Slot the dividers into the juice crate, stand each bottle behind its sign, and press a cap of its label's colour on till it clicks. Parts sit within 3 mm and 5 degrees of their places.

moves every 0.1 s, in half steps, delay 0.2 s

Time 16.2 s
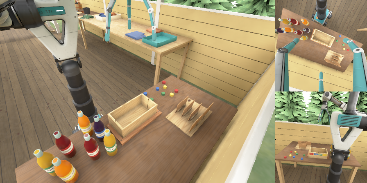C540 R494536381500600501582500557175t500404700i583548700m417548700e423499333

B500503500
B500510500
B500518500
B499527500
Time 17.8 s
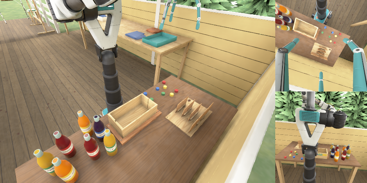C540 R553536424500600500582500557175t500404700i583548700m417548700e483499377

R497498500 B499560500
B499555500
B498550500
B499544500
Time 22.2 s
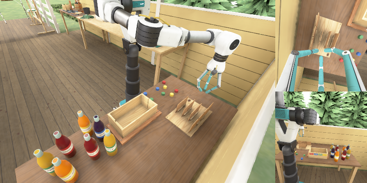C540 R604626397500600500447499585024t500482700i516509700m484509700e513541395

R516608437498476499500
R511592451498486499500
R508572466
R504544481
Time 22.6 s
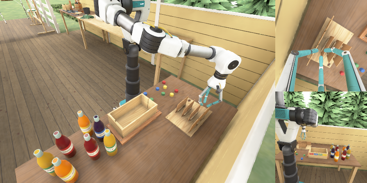C540 R607644386499600501434499575024t500482700i516509700m484509700e519550402

hold
hold
hold
hold
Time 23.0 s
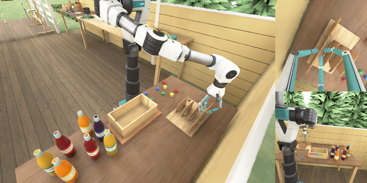C540 R608650384500600500433500574024t500482700i516509700m484509700e521553406

hold
hold
R499496504
R500494507
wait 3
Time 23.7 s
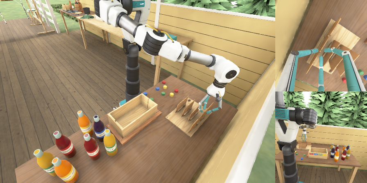C540 R608650384500600500433500574024t500482700i516509700m484509700e521553406

R499512502
R498528499
R497540500
R497538500
R498526503
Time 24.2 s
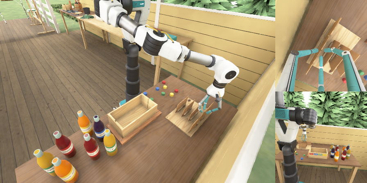C540 R608652384500600500433500574024t500482700i516509700m484509700e522555408

hold
hold
hold
hold
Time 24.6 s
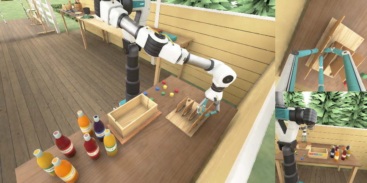C540 R608657383500600500433500574024t500482700i516509700m484509700e523557410

Rt500504500i497498500m503498500
Rt500506500i495497500m505497500
Rt500506500i495497500m505497500
Rt500506500i495497500m505497500
Rt500506500i495497500m505497500
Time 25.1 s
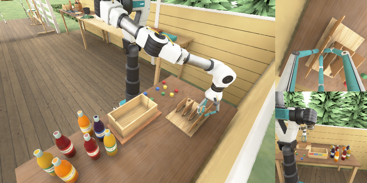C540 R608657383500600500433500574015t500486700i513507700m487507700e523557410

Rt500506500i495497500m505497500
Rt500501500i495497500m505497500
Ri494496499m501499499
Rt500508497i493496497m506496497
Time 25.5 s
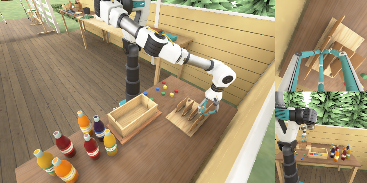C540 R608657383500600500433500574005t500492700i508505700m492505700e523557410

Rt500517494i487491493m515491493
Rt500523491i477486487m525485488
Rt500522491i475483486m525484487
R499494504t500521491
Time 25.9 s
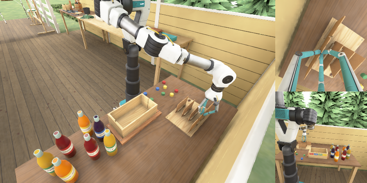C540 R608657383500600500433500574000t500493700i504504700m495504699e523557410

R499476504i476484486
R498452503i477484487e492472474
R490426503e475456452
R479406502
